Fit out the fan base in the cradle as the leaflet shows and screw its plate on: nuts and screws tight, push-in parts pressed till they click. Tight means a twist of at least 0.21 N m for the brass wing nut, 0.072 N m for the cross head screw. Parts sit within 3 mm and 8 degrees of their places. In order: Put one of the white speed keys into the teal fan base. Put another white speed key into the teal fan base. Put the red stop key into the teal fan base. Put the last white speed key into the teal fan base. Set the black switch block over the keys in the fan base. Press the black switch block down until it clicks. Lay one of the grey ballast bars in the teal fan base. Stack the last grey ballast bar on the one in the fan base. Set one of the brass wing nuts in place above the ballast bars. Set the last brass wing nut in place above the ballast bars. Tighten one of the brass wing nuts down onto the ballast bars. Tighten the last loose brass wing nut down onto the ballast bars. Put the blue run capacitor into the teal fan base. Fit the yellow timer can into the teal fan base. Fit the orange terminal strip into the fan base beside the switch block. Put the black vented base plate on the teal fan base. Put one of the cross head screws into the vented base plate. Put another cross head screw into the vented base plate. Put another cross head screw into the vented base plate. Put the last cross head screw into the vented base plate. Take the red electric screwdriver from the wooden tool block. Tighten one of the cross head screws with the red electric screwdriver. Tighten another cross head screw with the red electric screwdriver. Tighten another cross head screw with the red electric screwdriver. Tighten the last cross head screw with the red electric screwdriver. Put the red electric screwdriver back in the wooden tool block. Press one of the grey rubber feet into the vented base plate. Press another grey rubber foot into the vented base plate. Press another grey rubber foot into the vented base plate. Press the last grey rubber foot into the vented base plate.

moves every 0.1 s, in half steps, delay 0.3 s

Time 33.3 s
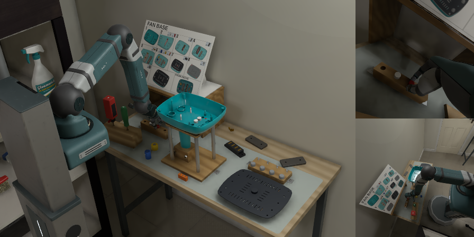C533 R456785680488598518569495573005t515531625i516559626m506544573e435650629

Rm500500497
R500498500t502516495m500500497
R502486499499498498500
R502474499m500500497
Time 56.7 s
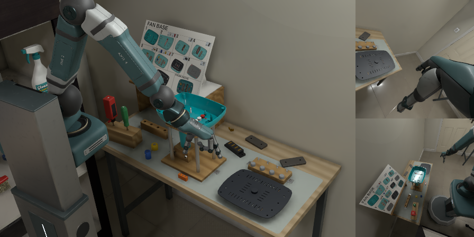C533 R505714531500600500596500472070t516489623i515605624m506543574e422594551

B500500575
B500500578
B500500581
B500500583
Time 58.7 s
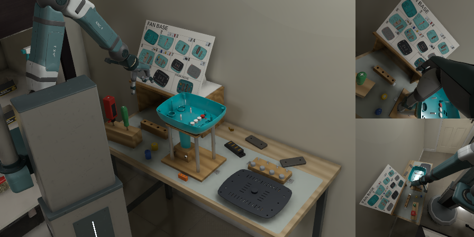C533 R445714651500600500562500578070t516489623i515605624m506543574e395594582

R500500500 B500500550
B500500545
B500500539
B500500533
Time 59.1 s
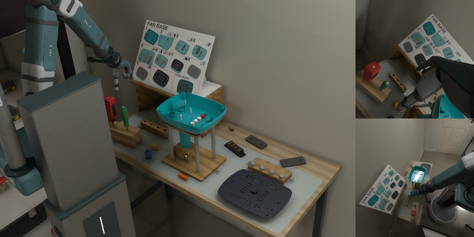C533 R425714661500600500547500588070t516489623i515605624m506543574e388594584

R500500500 B500500527
B500500521
R503500501 B500500514
B500500508
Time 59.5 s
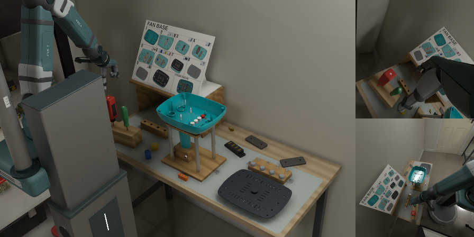C533 R411714665500600500536500593070t516489623i515605624m506543574e384594584

B499500502
B495500499
B488500498
B481500497
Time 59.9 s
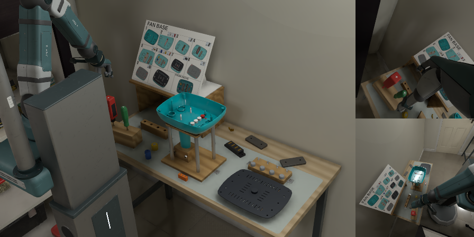C533 R406714666500600500532500595070t516489623i515605624m506543574e382594584

B474500496
B467500494
B461500494
B456500493
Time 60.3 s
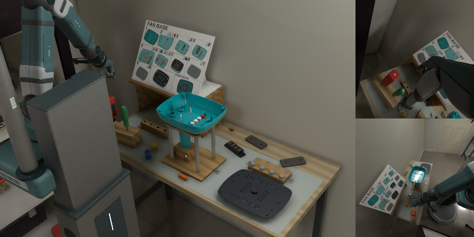C533 R410714663500600500532500595070t516489623i515605624m506543574e386594581

B450500492
B445501491
B441501490
B437501491
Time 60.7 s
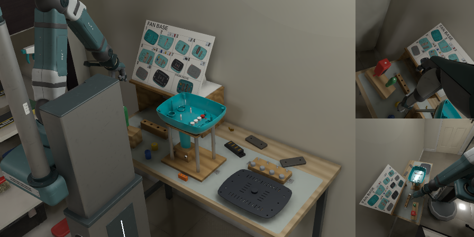C533 R425714653500600500534500594070t516489623i515605624m506543574e400594572

B433500492
B430500491
B428501489
B427501488
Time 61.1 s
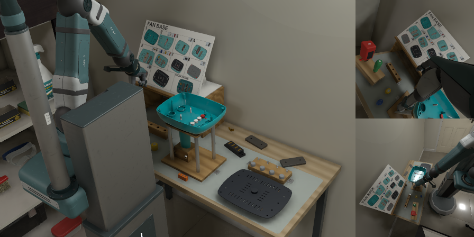C533 R448714638500600500537500593070t516489623i515605624m506543574e421594557

B426501490
B426501490
B426501489
B427501490
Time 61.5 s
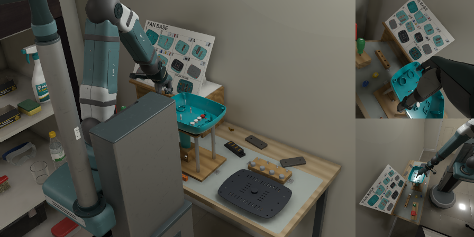C533 R476714618500600500539500592070t516489623i515605624m506543574e446594538

B429501490
B432501490
B435501491
B438500492
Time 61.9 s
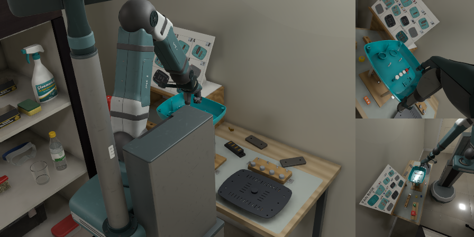C533 R503714596500600500542500591070t516489623i515605624m506543574e471594517

B442500493
B447500491
B452501492
R498500501 B457500493
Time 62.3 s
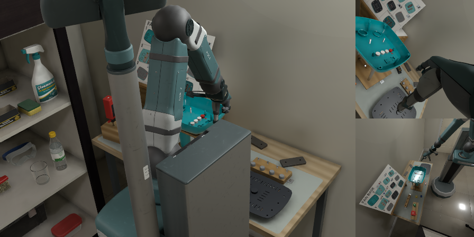C533 R530714574500600500545500589070t516489623i515605624m506543574e497594494

B463500496
B470500496
B477500496
B484500497
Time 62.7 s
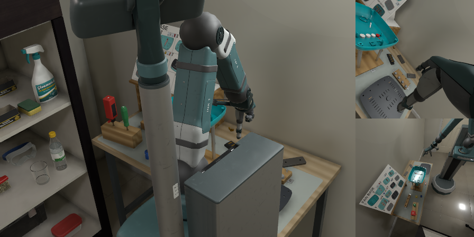C533 R545714561500600500547500588070t516489623i515605624m506543574e509594484

B490500498
hold
hold
hold
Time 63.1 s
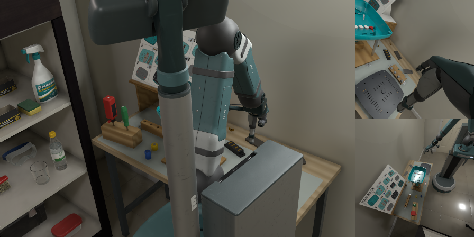C533 R554714553500600500548500588070t516489623i515605624m506543574e517594476

hold
hold
R504494522500492496500
R506494547500482489500
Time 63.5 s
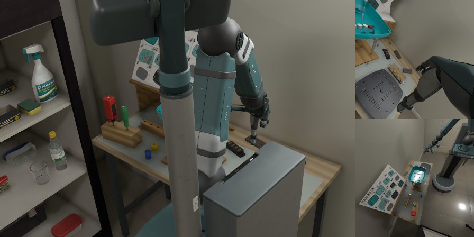C533 R555714553500600500548500588070t516489623i515605624m506543574e517594476

R507512562500476485500
R505536567501472480500
R503552568500470478500
R501558568502470478500
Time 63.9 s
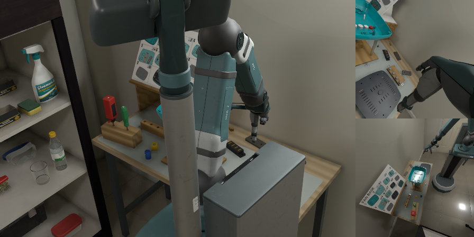C533 R556714557504600500542498591070t516489623i515605624m506543574e518595478

R499560569502472478500
R499560569502472478500
R497560568502472478500
R495562569503472475500
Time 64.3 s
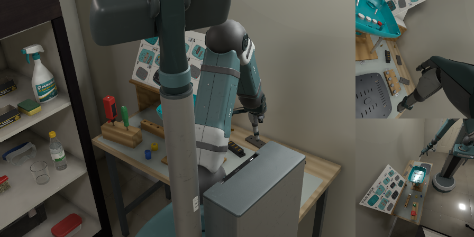C533 R557723571518598502522494597070t516489623i515605624m506543574e523603492

R493562569503472475500
R491564570503472475500
R491564570503472475500
R491564570503474475500
